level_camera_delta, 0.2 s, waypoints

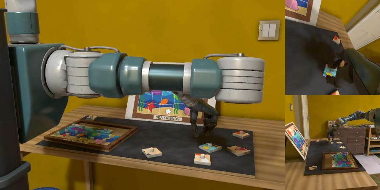R 202 363 961, 0 100 -1, 87 0 49, 26, tips 15 27 125, 23 67 125, 6 67 126, -10 40 66, -21 39 60. Base. Camera 432, 0 23 97, 100 2 0

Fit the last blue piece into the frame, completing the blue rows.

R524511490500505500500t500499499i500500500m500500499l500500500 B500500500
